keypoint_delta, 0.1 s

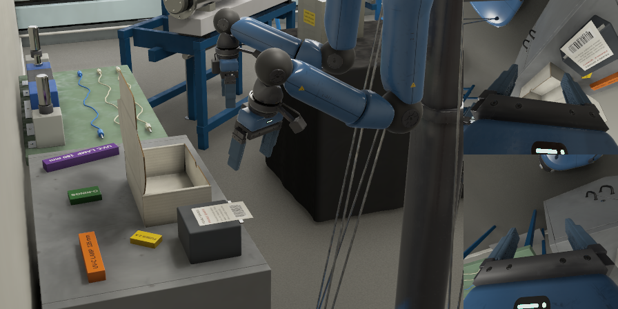R -23 698 1963, 0 100 0, 11 0 -99, 94. L 28 638 1415, -21 96 20, -72 -1 -70, 88. Base. Camera 1701, -1 41 91, 100 2 0

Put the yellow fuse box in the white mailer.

R501499500501501500501501500 L502499500499501500499501500 B530485466
